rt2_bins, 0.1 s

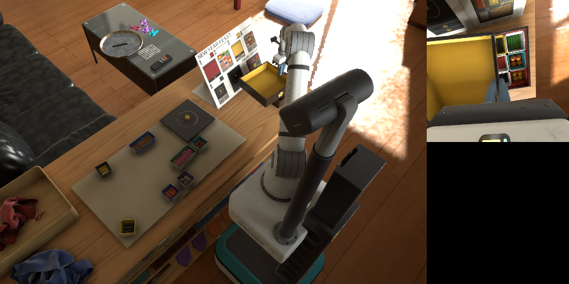R 461 -495 143, 0 -1 -100, -9 -100 1, 6. Base. Camera -212 643 1308, 42 -41 -81, -70 -71 0

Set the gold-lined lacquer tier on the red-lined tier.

0 132 115 125 128 128 135 254 128 128 128
